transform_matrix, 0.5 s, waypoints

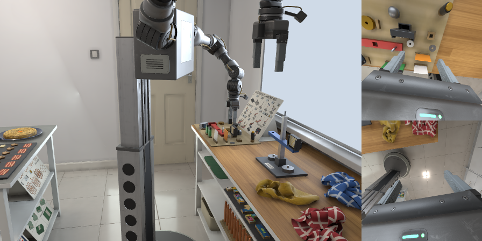R 459 -420 558, 0 0 -100, 48 -88 0, 110. L 317 532 150, 0 -1 -100, 32 -95 0, 83. Base. Camera 420 -1325 629, -22 94 -26, 97 23 0
right matrix: 0.878 0.479 0.000 0.459 0.479 -0.878 -0.001 -0.420 0.000 0.001 -1.000 0.558; gripper: 0.110
left matrix: 0.947 0.320 -0.003 0.317 0.320 -0.947 -0.005 0.532 -0.004 0.004 -1.000 0.150; gripper: 0.083
base: 0.000 0.000 0.000

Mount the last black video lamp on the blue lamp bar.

right matrix: 0.878 0.479 0.000 0.460 0.479 -0.878 -0.001 -0.420 -0.001 0.001 -1.000 0.558
left matrix: 0.919 0.394 0.005 0.327 0.394 -0.919 0.000 0.606 0.004 0.002 -1.000 0.118
